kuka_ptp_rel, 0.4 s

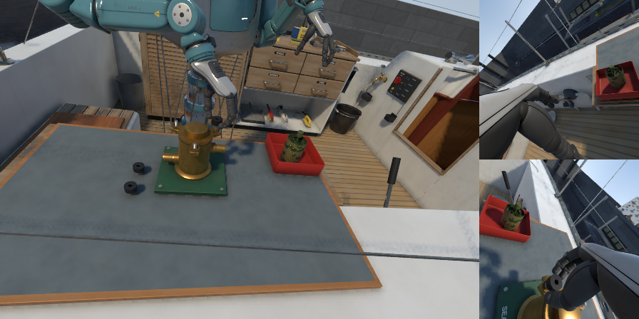R joints -6 44 -14 126 20 -66 30, 381 -283 175, 0 -1 -100, 100 9 0, 33, tips 15 22 124, 25 70 125, 6 71 125. L joints 6 7 -15 143 -4 -107 15, 368 179 285, 0 0 -100, -100 0 0, 96, tips 15 12 123, 21 -106 124, 4 -106 125. Torso joints 375. Base. Camera 721 -654 464, -43 65 -63, 73 66 19

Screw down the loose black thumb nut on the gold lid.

R: PTP_REL {A1 15.15, A2 15.90, A3 -14.19, A4 -13.37, A5 47.74, A6 14.72, A7 -55.38}
R: GRIP(34.1)
R: SET_index({index_x -0.5, index_y 1.1, index_z 0.5})
L: PTP_REL {A1 -0.03, A2 -0.01, A3 -0.08, A4 0.10, A5 -0.08, A6 -0.06, A7 0.02}
